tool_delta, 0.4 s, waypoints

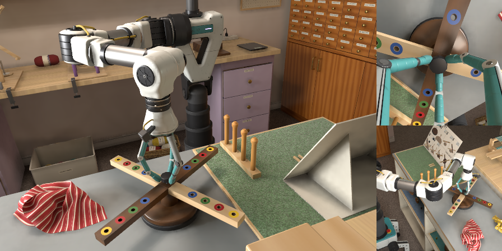R -86 476 636, 0 100 0, -64 0 77, 26, tips 0 -21 198, 17 9 199, -16 9 199. Base. Camera 588, -3 46 89, 100 6 0

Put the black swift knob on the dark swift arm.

R500499494500500500485t500520494i477484490m522483489 B500500500
